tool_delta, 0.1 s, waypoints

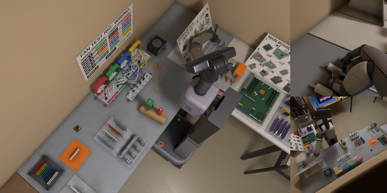R 691 1642 1138, 28 80 52, 79 11 -60, 0, tips 15 32 90, 15 50 92, 5 37 54, -8 35 48. Base. Camera 2443, 4 93 36, 100 -5 0

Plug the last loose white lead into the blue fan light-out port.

R499501501500499500500t505528474i509469469m500501499r500501499
